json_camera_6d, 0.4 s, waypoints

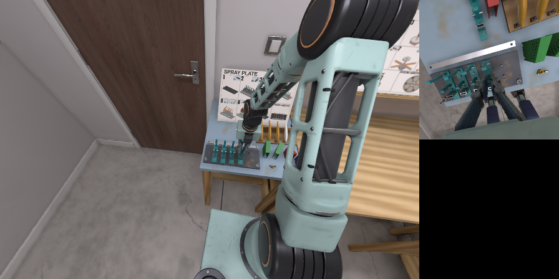R 162 50 787, 0 58 81, 99 11 -8, 9. Base. Camera 741, 0 -59 -81
{"arm": {"position": [0.162, 0.050, 0.787], "rotation": [0.139, -0.806, 0.576, 0.990, 0.115, -0.079], "gripper": 0.009}, "base": [0.000, 0.000, 0.000]}

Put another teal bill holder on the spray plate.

{"arm": {"position": [0.162, 0.056, 0.795], "rotation": [0.140, -0.803, 0.579, 0.990, 0.115, -0.079], "gripper": 0.000}, "base": [0.000, -0.001, 0.000]}
